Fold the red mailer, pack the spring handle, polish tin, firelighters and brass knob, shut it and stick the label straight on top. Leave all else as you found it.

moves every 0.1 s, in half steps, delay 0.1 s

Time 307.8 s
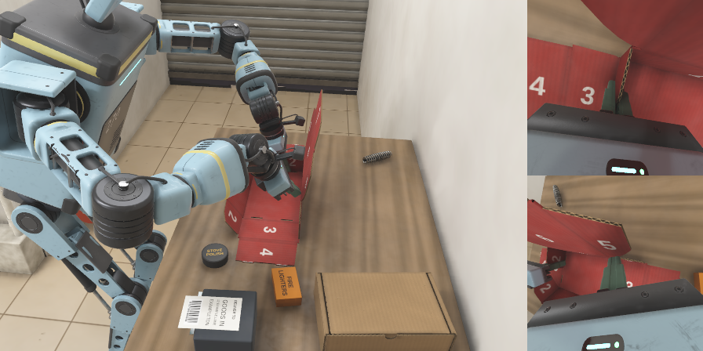C535 R517671470553577536529523407000e441619393 L516699537534594497490500400003e475620608

R519566440507476491500e469512479
R546568462507480491500
R562566489505486493500
R561558509501490494500
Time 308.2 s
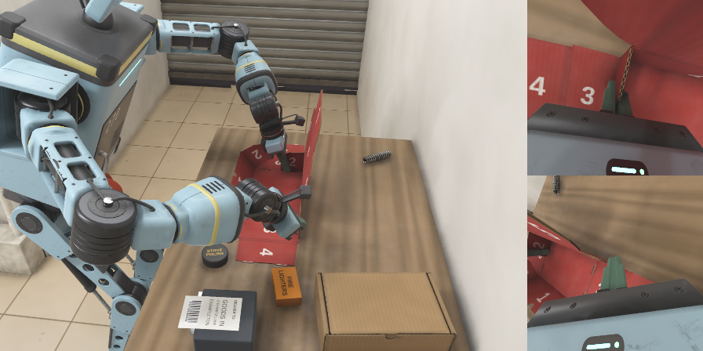C535 R522684458551571549545526415000e434623388 L516699537534594497490500400003e475620608

R531544523494496499500
R494530529485502504500
R460516524477504507500
R441510518472504510500
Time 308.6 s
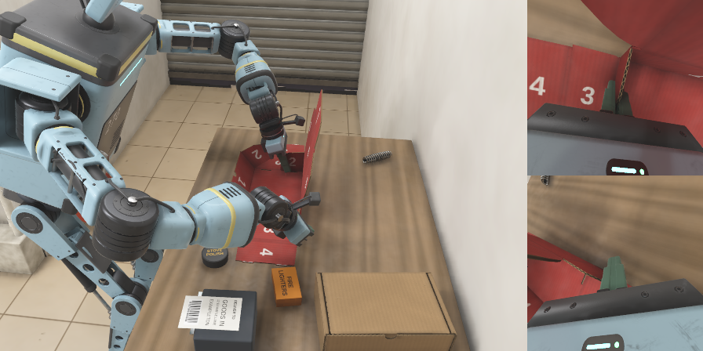C535 R525692463550574545547520414000e440627394 L516698537534594497490500400003e475620608

R442508522470506514500e511482506
R450506537471506518500
R462502555477510517500
R474504569484518514500
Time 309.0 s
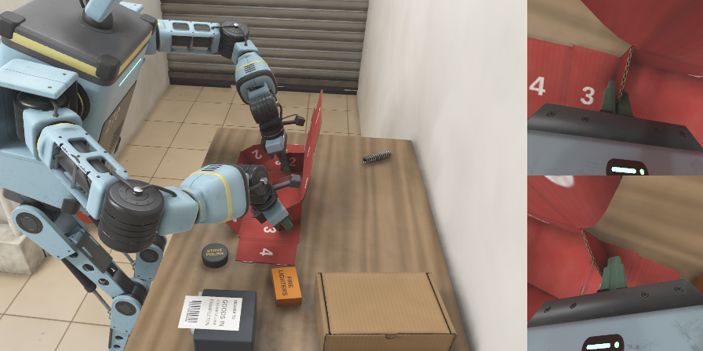C535 R512693470544586525542506409000e443624396 L516699537534594497490500400003e475620607

R491504574492526511500
R508504570501530510500e547510564
R524504558507530507500e538510558
R536504546509526505500e529510551
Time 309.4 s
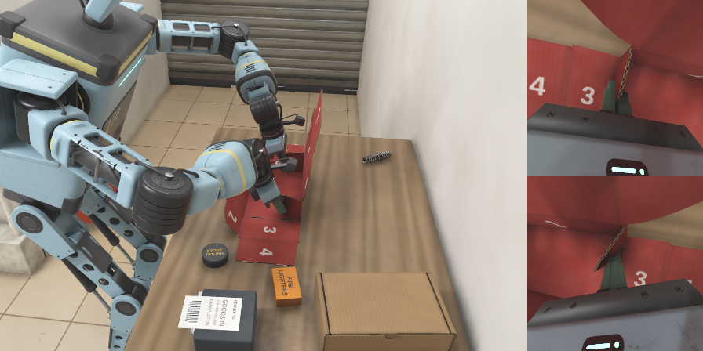C535 R511693485541590513523504403000e453626409 L516699537534594497490500400003e475620607

R543506537511524506500
R544504531510520503500
R528504518506512501500
R508500503502504502500
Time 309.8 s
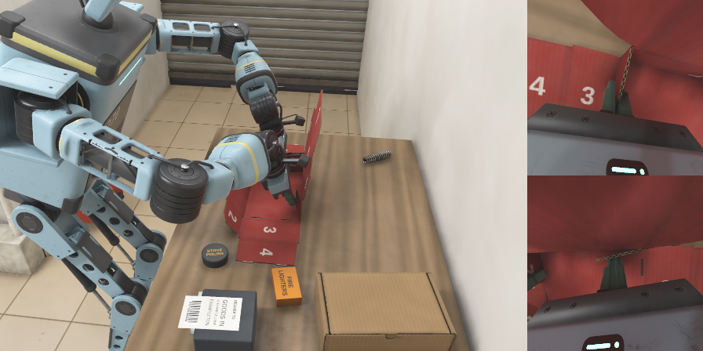C535 R518693492540591513506511401000e459628419 L516699537534594497490500400003e475620607

R469482489499496510500
R436462481495494518500
R422458468497496522500e484464455
R423460460499502522500
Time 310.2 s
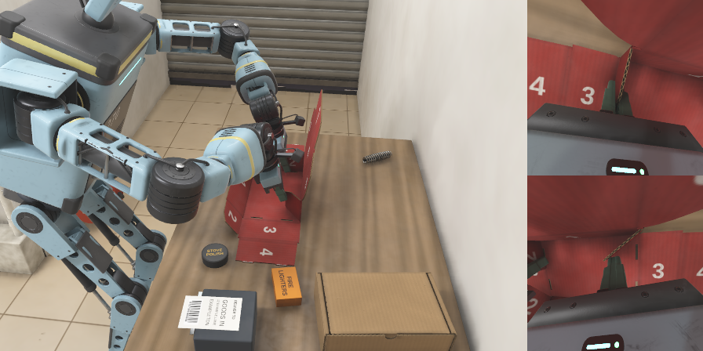C535 R509687490532594512507510401000e458626416 L516699537534594497490500400003e475620607

R427464447501510520500
R432470440505516519500 L502538500
R428478441506518517500
R420484452504514513500
